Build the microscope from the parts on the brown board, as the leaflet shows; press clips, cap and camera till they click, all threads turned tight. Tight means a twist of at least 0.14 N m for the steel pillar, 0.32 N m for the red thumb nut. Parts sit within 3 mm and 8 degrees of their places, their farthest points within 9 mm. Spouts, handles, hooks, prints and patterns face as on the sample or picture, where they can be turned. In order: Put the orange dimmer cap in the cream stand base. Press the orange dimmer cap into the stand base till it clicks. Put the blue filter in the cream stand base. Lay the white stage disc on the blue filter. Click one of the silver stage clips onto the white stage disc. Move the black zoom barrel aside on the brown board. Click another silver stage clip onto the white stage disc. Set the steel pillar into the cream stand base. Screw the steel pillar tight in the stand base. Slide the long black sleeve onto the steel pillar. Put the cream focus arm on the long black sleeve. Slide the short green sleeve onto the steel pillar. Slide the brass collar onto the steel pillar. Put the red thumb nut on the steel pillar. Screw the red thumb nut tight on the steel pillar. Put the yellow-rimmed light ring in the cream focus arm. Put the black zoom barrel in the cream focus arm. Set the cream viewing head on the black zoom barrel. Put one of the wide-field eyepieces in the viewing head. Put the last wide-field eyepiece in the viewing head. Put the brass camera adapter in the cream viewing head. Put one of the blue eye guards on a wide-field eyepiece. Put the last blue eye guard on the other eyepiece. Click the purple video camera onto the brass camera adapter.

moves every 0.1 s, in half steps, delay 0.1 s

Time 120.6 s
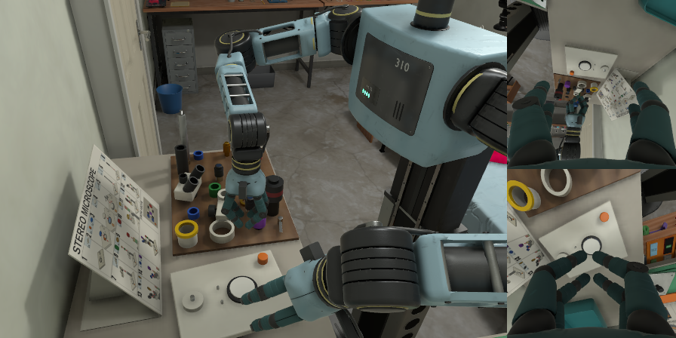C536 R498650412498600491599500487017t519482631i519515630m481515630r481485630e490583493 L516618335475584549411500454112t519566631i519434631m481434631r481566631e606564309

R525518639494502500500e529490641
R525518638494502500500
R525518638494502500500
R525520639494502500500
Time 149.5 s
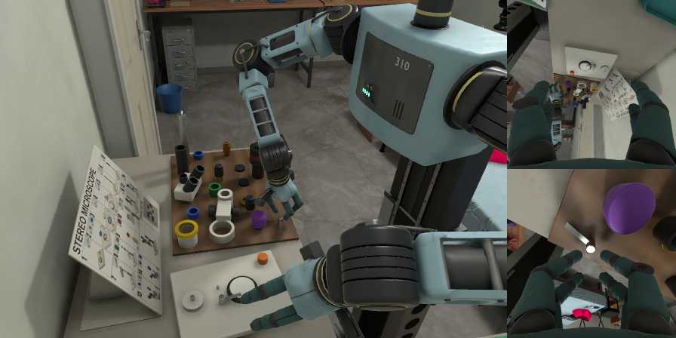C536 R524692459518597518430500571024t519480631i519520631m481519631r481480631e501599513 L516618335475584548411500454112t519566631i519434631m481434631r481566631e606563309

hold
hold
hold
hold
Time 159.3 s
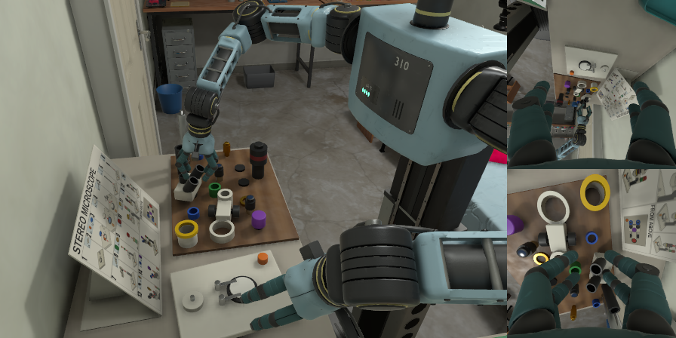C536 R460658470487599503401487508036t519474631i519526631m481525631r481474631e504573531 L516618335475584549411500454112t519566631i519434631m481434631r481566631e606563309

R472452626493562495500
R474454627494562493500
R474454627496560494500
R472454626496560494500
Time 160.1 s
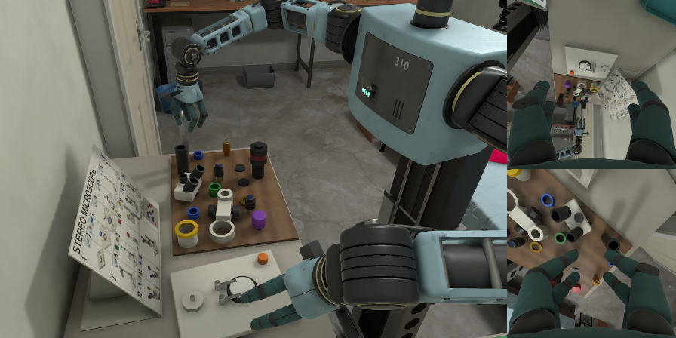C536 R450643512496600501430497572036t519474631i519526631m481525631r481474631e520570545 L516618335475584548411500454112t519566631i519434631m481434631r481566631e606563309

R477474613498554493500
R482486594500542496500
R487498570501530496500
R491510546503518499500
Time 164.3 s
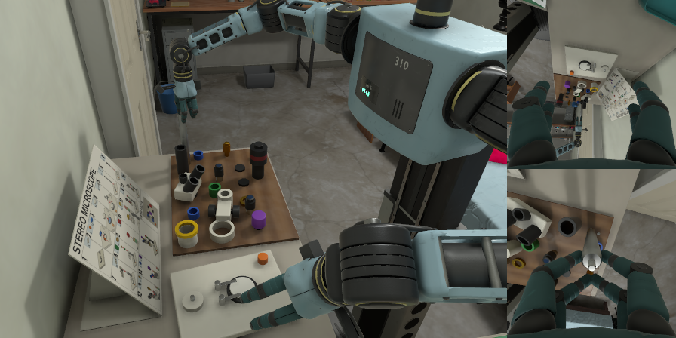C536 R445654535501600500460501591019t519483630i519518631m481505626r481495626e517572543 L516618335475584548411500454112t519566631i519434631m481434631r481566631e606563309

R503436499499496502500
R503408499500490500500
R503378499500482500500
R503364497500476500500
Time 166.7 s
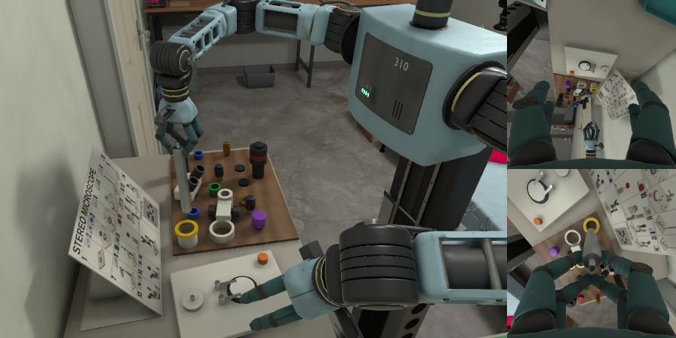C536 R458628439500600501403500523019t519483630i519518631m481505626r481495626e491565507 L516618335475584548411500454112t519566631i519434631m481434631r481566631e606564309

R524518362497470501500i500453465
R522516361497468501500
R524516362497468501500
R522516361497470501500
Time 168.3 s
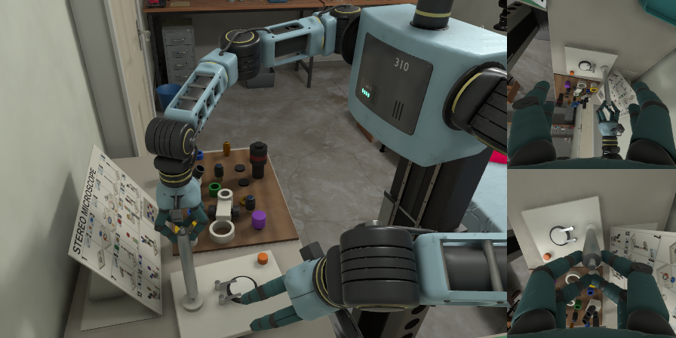C536 R465642390500600500401500485019t519483630i519518631m481505626r481495626e494575461 L516618335475584549411500454112t519566631i519434631m481434631r481566631e606564309

hold
hold
R502496505
R502496507
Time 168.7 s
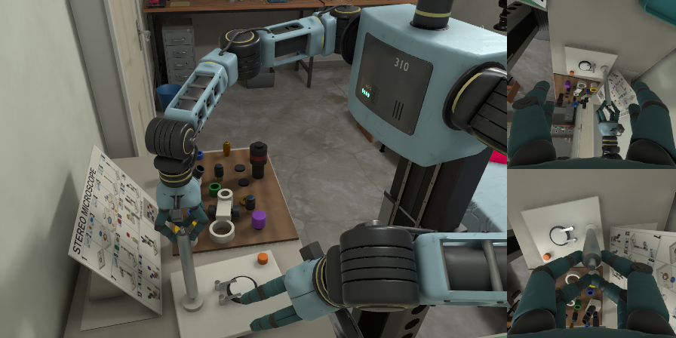C536 R465642390500600500401500485019t519483630i519518631m481505626r481495626e494574461 L516618335475584549411500454112t519566631i519434631m481434631r481566631e606564309

hold
hold
hold
hold
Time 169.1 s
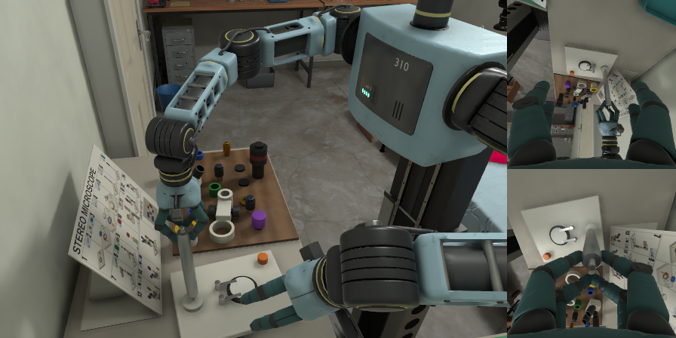C536 R465642391500600500401500485019t519483630i519518631m481505626r481495626e494574461 L516618335475584549411500454112t519566631i519434631m481434631r481566631e606564309

R502496505498500499500
R504500506496500500500
R504506506
R504510506
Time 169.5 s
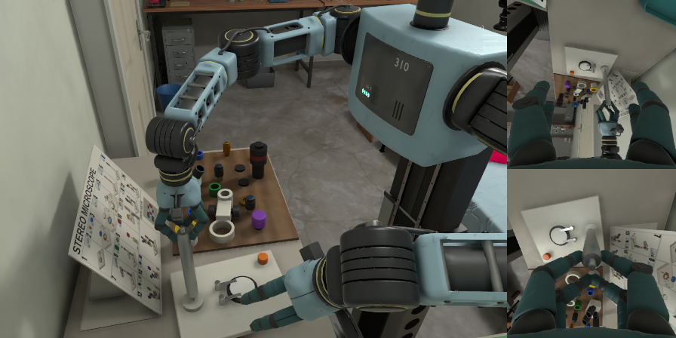C536 R465643391500600499401500485019t519483630i519518631m481505626r481495626e493575462 L516618335475584549411500454112t519566631i519434631m481434631r481566631e606564309

R502510505
R503510503
R503510503
R503510503
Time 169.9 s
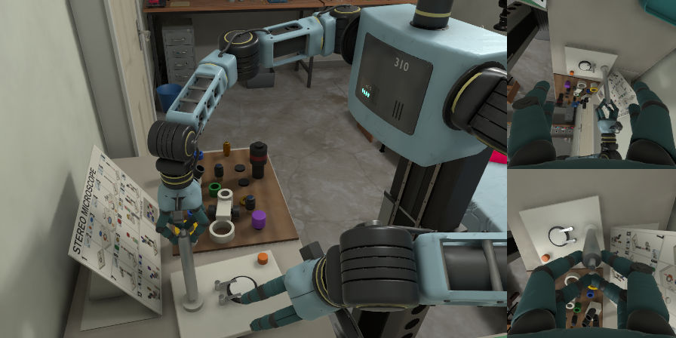C536 R465645391500600499401500485019t519483630i519518631m481505626r481495626e493576462 L516618335475584549411500454112t519566631i519434631m481434631r481566631e606564309

R503512503
R501496503
hold
hold
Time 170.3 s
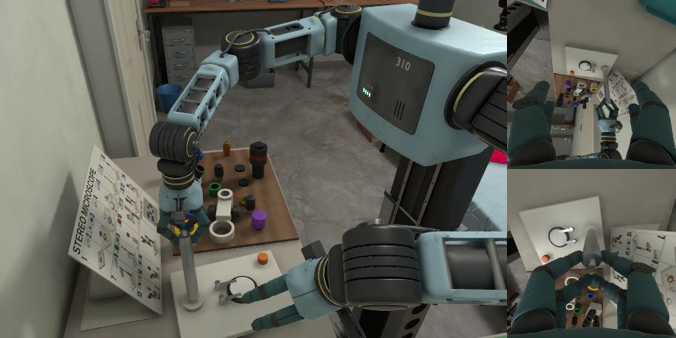C536 R466645391500600498401499485019t519483630i519518631m481505626r481495626e494576462 L516618335475584549411500454112t519566631i519434631m481434631r481566631e606563309

Rt500531483i500453463
hold
R504496506
hold
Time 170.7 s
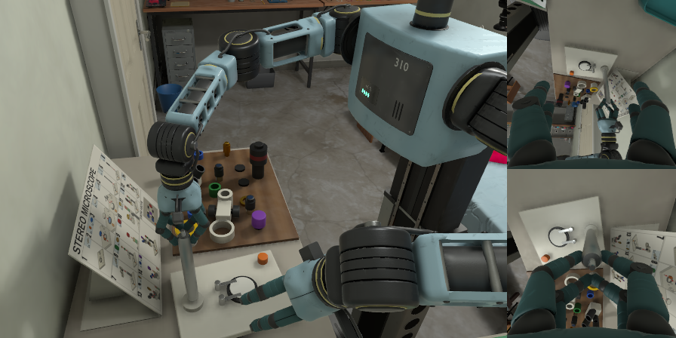C536 R466645391500600499401500485019t518483630i519518631m481505626r481495626e493576462 L516618335475584549411500454112t519566631i519434631m481434631r481566631e606564309

R502500505
R501504503
R501506503
R501508503
R502512505
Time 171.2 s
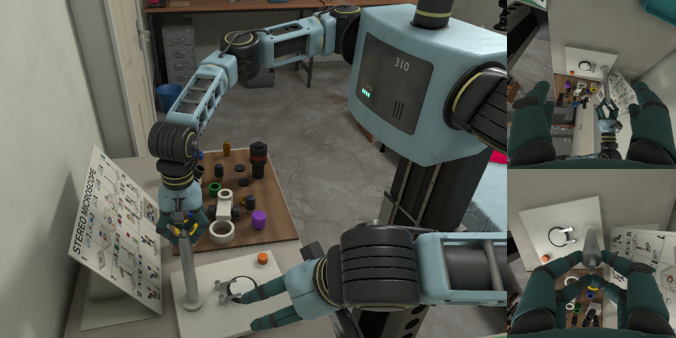C536 R466645391500600498401499485019t518483630i519518631m481505626r481495626e494576462 L516618335475584549411500454112t519566631i519434631m481434631r481566631e606563309

R501496503
R500496504
hold
hold
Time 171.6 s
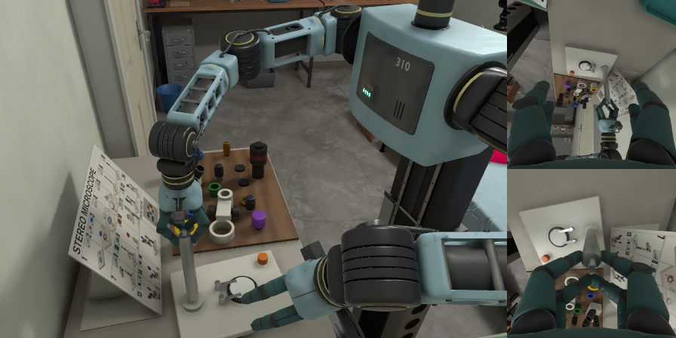C536 R465645391500600498401500485019t518483630i519518631m481505626r481495626e493576462 L516618335475584549411500454112t519566631i519434631m481434631r481566631e606563309

hold
hold
R503490503
R501482503
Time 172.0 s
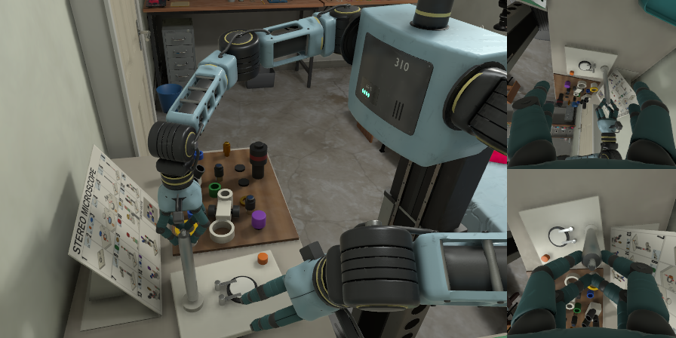C536 R466645391500600499401500485019t518483630i519518631m481505626r481495626e493576462 L516618335475584549411500454112t519566631i519434631m481434631r481566631e606564309

R501480503
hold
hold
hold
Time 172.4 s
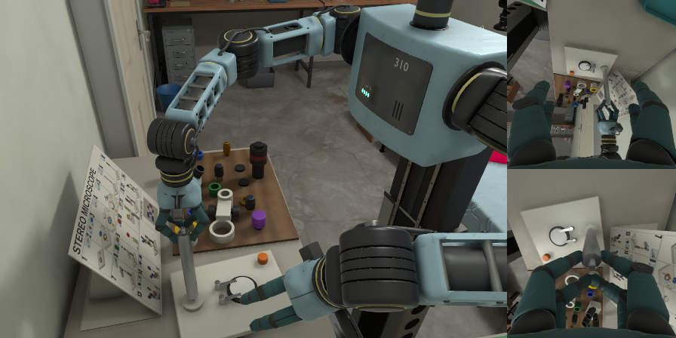C536 R465643391500600499401500485019t518483630i519518631m481505626r481495626e493575463 L516618335475584549411500454112t519566631i519434631m481434631r481566631e606564309

hold
hold
R501500503499500502500
R501502503
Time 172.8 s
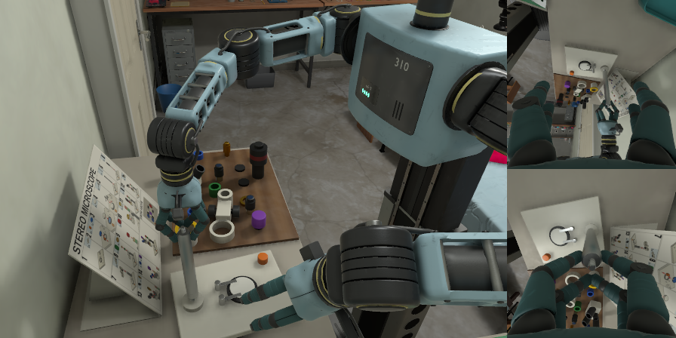C536 R465643391500600499401500485019t518483630i519518631m481505626r481495626e493575463 L516618335475584549411500454112t519566631i519434631m481434631r481566631e606564309

R503506503
R503508503
R503510503
R503510503
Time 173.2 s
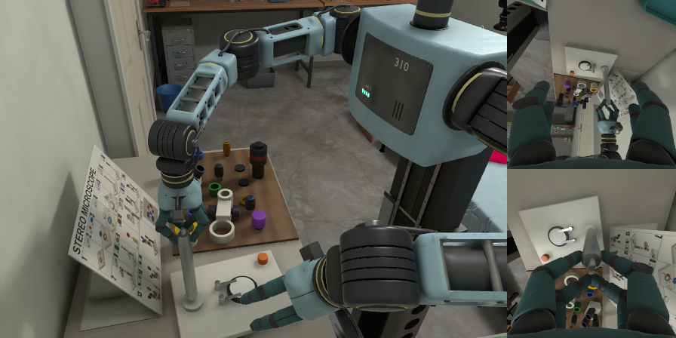C536 R465645391499600499401499485019t518483630i519518631m481505626r481495626e493576462 L516618335475584549411500454112t519566631i519434631m481434631r481566631e606564309

R503510503
R503510503
R502510505
R502510505
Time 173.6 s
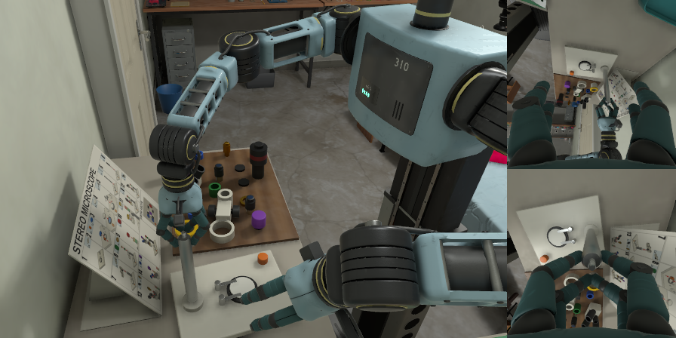C536 R466647391499600499401499485019t518483630i519518631m481505626r481495626e494577462 L516618335475584549411500454112t519566631i519434631m481434631r481566631e606564309

R500508504
R500496504
hold
hold
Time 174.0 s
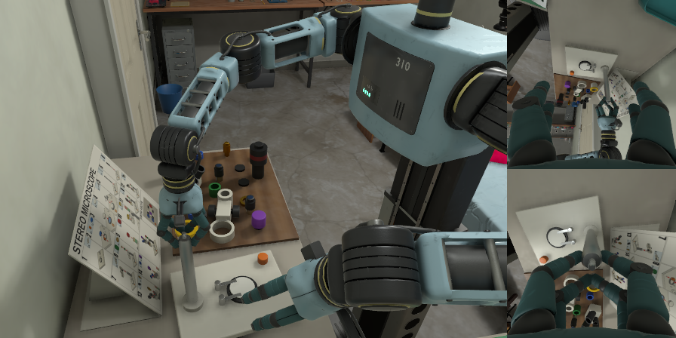C536 R466647391499600498401499485019t518483630i519518631m481505626r481495626e494577462 L516618335475584549411500454112t519566631i519434631m481434631r481566631e606563309

hold
hold
hold
R509498503500550500500
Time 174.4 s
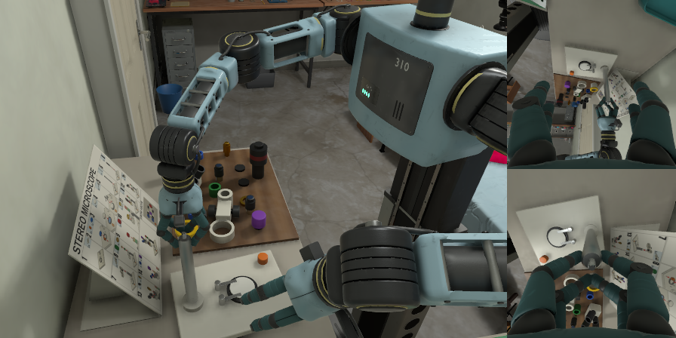C536 R466647391499600499401499485019t519483630i519518631m481505626r481495626e494577462 L516618335475584549411500454112t519566631i519434631m481434631r481566631e606564309

R518498503500600500500
R522498500501638498500
R524498494499650497500
R521498489499654497500
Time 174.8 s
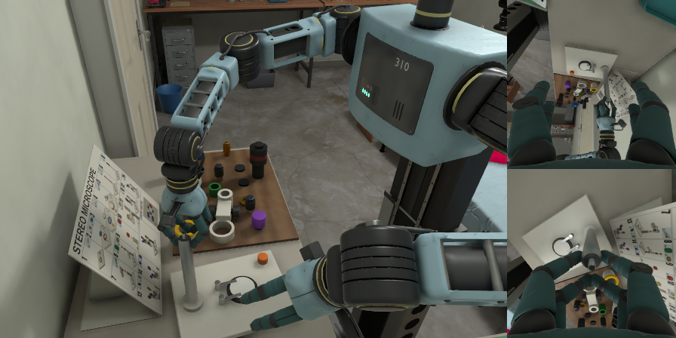C536 R468647390499600500408499538019t518483630i519518631m481504626r481495626e494577462 L516618335475584549411500454112t519566631i519434631m481434631r481566631e606564309

R516498485499654497500
R513498483499654497500
R507496481499654497500
R501498479500654500500
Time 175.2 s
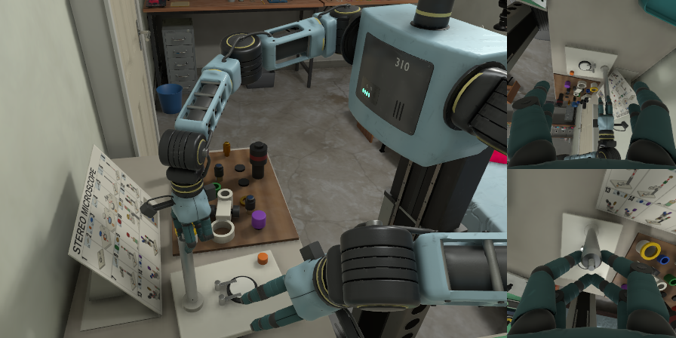C536 R471647387500600500472500596019t518483630i519518631m481505626r481495626e495577459 L516618335475584549411500454112t519566631i519434631m481434631r481566631e606563309

R497498480500654500500
R492498482500654500500
R487498484498654499500
R481498489500654500500
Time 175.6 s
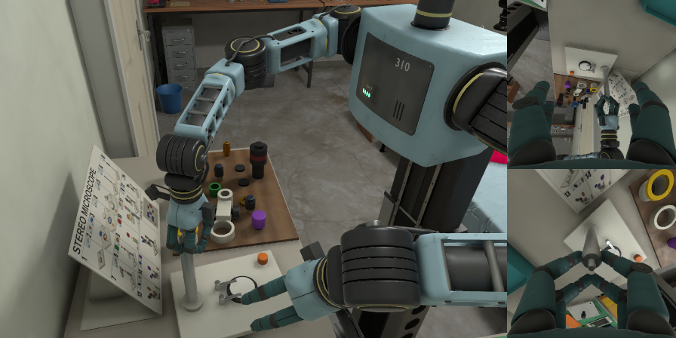C536 R470647383500600500557500582019t518483630i519518631m481504626r481495626e498578453 L516618335475584549411500454112t519566631i519434631m481434631r481566631e606563309

R479498492500654500500
R477498498500652500500
R478498502500652500500
R478498509500652500500
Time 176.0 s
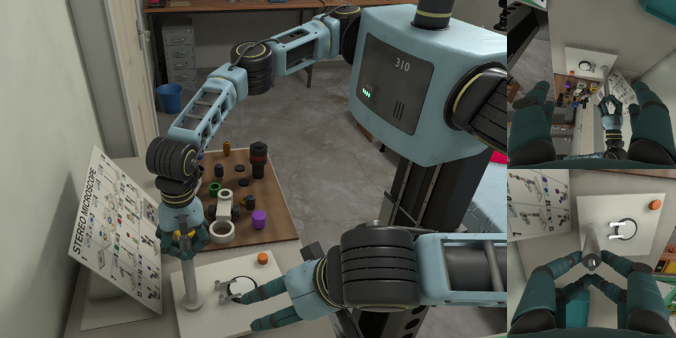C536 R466647381501600500600499506019t518483630i519518631m481504626r481495626e501579449 L516618335475584549411500454112t519566631i519434631m481434631r481566631e606563309

R478498513500654500500
R482498519499654502500
R485496522499652502500
R491498524500646500500
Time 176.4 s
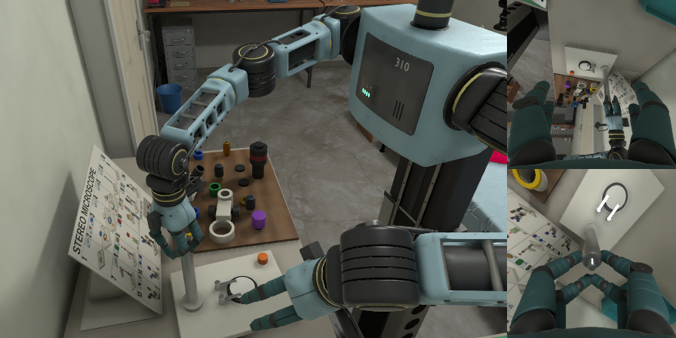C536 R463647383500600499567499426019t518483630i519518631m481505626r481495626e501579449 L516618335475584549411500454112t519566631i519434631m481434631r481566631e606564309

R495498524500634500500
R499498519500594500500
hold
hold
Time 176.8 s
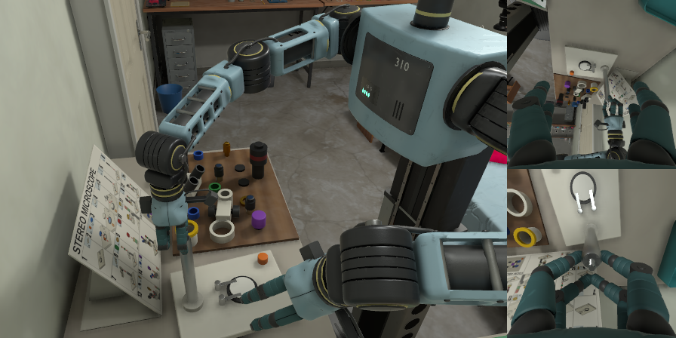C536 R461647386499600499504499400019t518483630i519518631m481505626r481495626e498578453 L516618335475584549411500454112t519566631i519434631m481434631r481566631e606564309

hold
hold
hold
R501500503500496500500t500516494i500472486m500482489r500518489
R501500503500490500500t500499500i500499500m500499500r500499500
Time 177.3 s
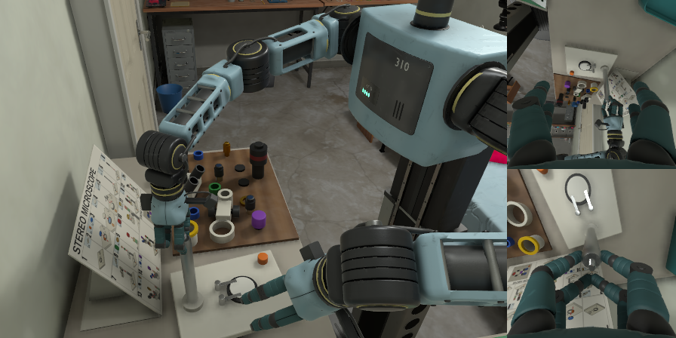C536 R461647386499600499501499400019t519483630i519518631m481505626r481495626e498578453 L516618335475584549411500454112t519566631i519434631m481434631r481566631e606564309

R502500501500478500500t500498500i500502500m500502500r500498500
R503500497500460500500t500496500i500504500m500504500r500496500
R505500491502424501500t500494500i500506499m500511501r500490501
R509498486502390501500t500493501i500506500m500514503r500487503
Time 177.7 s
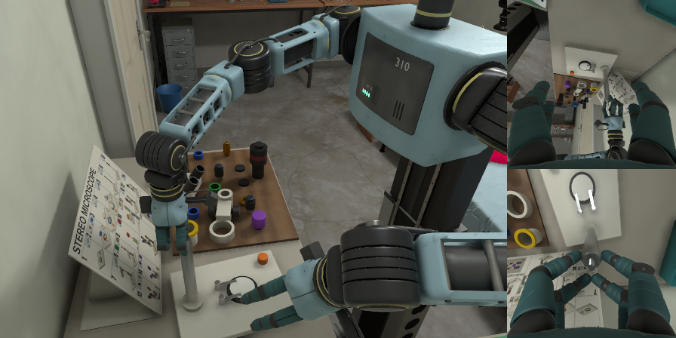C536 R461647385500600499523500403028t519478630i519522631m481509627r481490627e500579451 L516618335475584549411500454112t519566631i519434631m481434631r481566631e606563309

R514498484502364501500t500497500i500503500m500513503r500487503
R518498485502354501500m500509503r500491503
R521498489500350500500t500501500m500506502r500494502
R523498496500350500500
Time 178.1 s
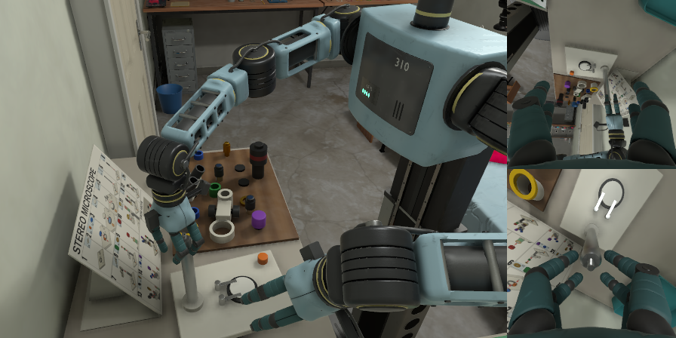C536 R464647382500600500586501449034t519475630i519525631m481522631r481478631e502579447 L516618335475584549411500454112t519566631i519434631m481434631r481566631e606564309

R525498501500350500500
R526498505500352500500
R524498509500352500500m500501500r500499500
R525498514500350500500
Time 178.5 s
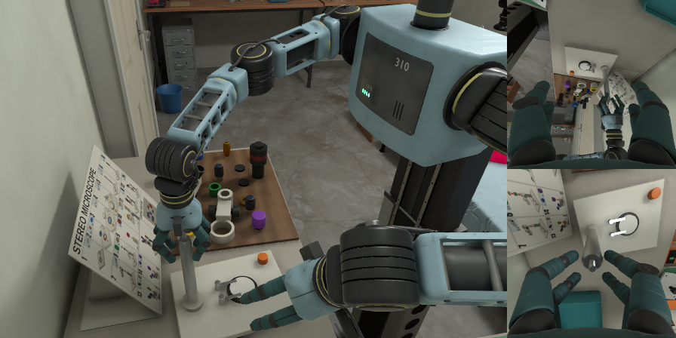C536 R468647381499600500594500533034t519475631i519525631m481524631r481476631e500578450 L516618335475584549411500454112t519566631i519434631m481434631r481566631e606564309

R521498518500350500500
R519498524500350500500
R514500526500352500500
R509500527500352500500
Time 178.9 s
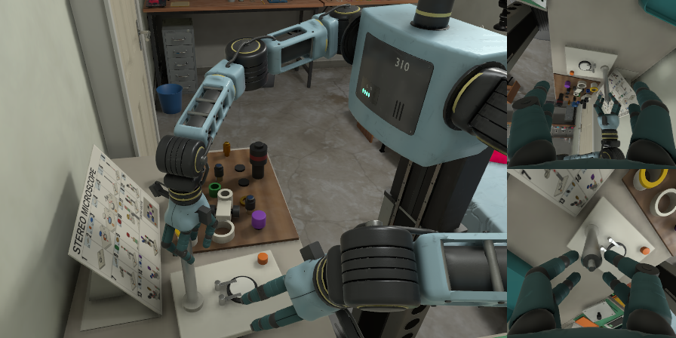C536 R470647384499600500535501594034t519475631i519525631m481525631r481475631e497578456 L516618335475584549411500454112t519566631i519434631m481434631r481566631e606564309

R503500527500350500500
R497498526500350500500
R491498524500350500500
R487498523500352500500
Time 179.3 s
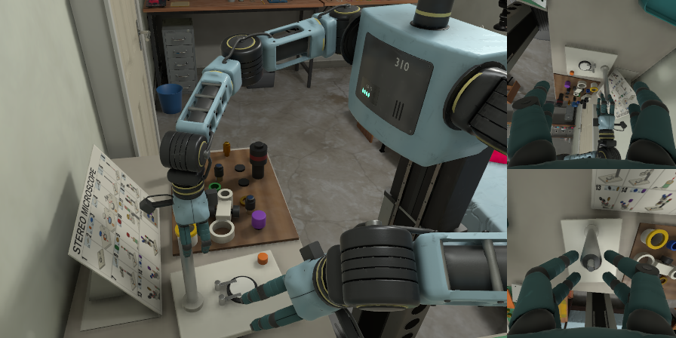C536 R470647388499600499451500587034t519475631i519525631m481525631r481475631e494577460 L516618335475584549411500454112t519566631i519434631m481434631r481566631e606564309

R484498520500350500500
R481498516500350500500
R479498511500350500500
R477498504500350500500
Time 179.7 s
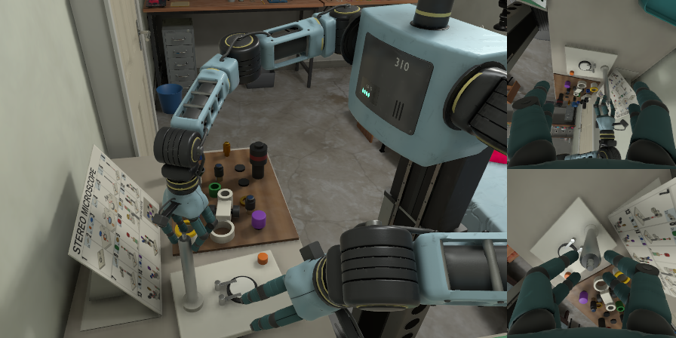C536 R467647391500600499402500518034t519475631i519525631m481525631r481475631e494577462 L516618335475584549411500454112t519566631i519434631m481434631r481566631e606564309

R479500499500350500500
R481500495500356500500
R485500494500378500500
R491498495500408500500
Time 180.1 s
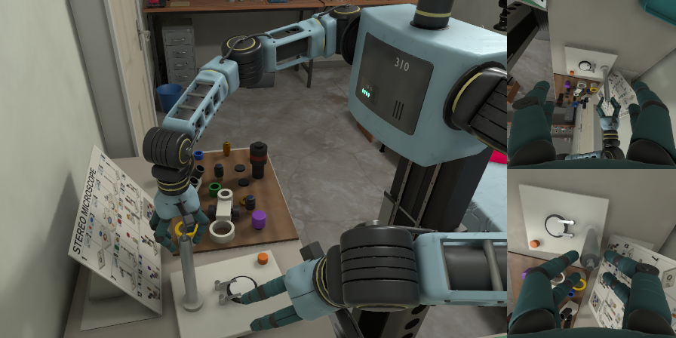C536 R463647390501600500420501440034t519475631i519525631m481525631r481475631e496578458 L516618335475584549411500454112t519566631i519434631m481434631r481566631e606564309

R496498499500446500500
R499498502499474502500
hold
hold
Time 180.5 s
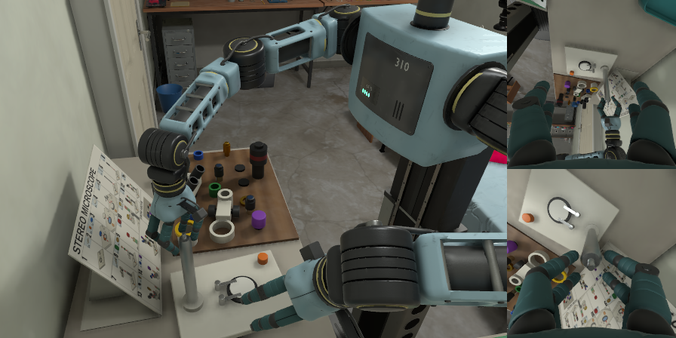C536 R462647389500600500437500422034t519475631i519525631m481525631r481475631e496578457 L516618335475584549411500454112t519566631i519434631m481434631r481566631e606564309

hold
R503498503500504500500t500505500i500495500m500494500r500506500
R503498503500506500500t500511500i500488500m500488500r500512500
R503498503500508500500t500511500m500488500r500512500
R502498505500510500500t500508500m500495500r500508500
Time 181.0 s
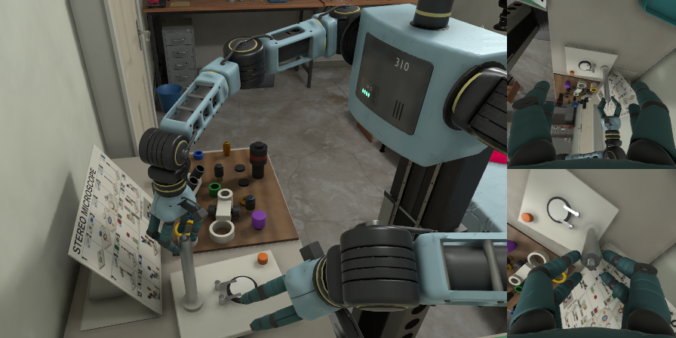C536 R462647389500600500435500424023t519481631i519519631m481518631r481482631e496578457 L516618335475584549411500454112t519566631i519434631m481434631r481566631e606564309

R502500505500510500500t500511495i500482493m500485493r500515493
R502500505500516500500t500523487i500465479m500470480r500530480
R507500509500556500500t500531480i500455465m500461468r500537469
R515498512500600500500i500456467m500469475r500530475
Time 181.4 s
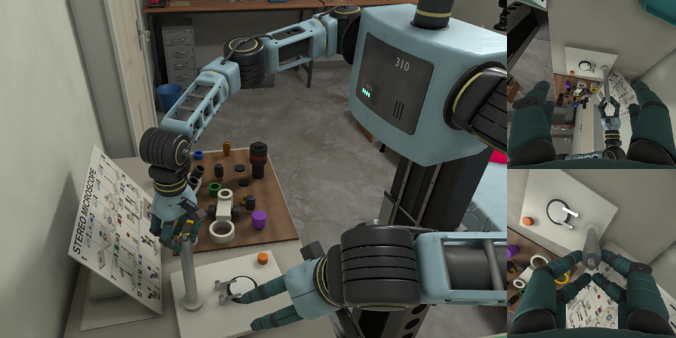C536 R463648389500600500430500429020t519482630i519518631m481505627r481495626e496578458 L516618335475584549411500454112t519566631i519434631m481434631r481566631e606564309

R523498513500634500500t500533481i500455466m500468474r500531474
R526498510500648500500r500531475
R526498503500652500500
R526498499500654500500
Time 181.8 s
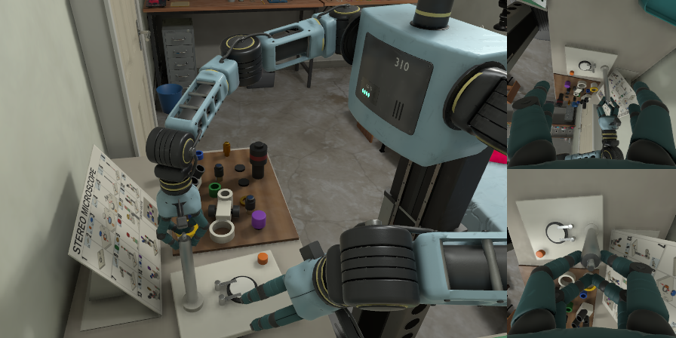C536 R466648391500600500400500496019t518482630i519517631m481505626r481496626e494578461 L516618335475584549411500454112t519566631i519434631m481434631r481566631e606564309

R524498494500654500500
R521498489500654500500
R516498485500654500500
R511498481500654500500e513496477
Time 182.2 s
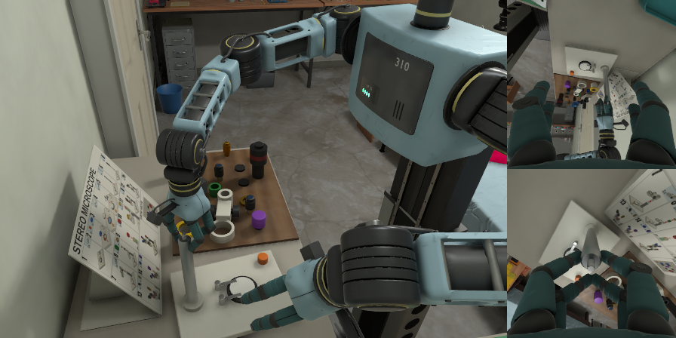C536 R470648389500600500434500575019t518482630i519517631m481505626r481496626e495578460 L516618335475584549411500454112t519566631i519434631m481434631r481566631e606564309

R508498479500654500500
R501498479500654500500
R495498479499654502500
R490498481499654502500
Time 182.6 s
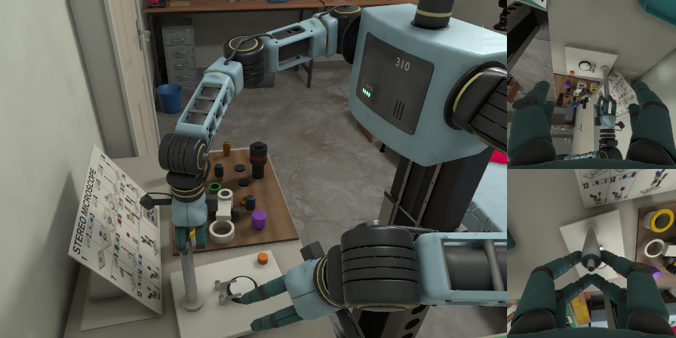C536 R471648385501600501517499598019t518482630i519517631m481505626r481496626e497578455 L516618335475584549411500454112t519566631i519434631m481434631r481566631e606563309

R485498484499654502500
R481498487499654502500
R478498492499654502500
R477498498499652502500
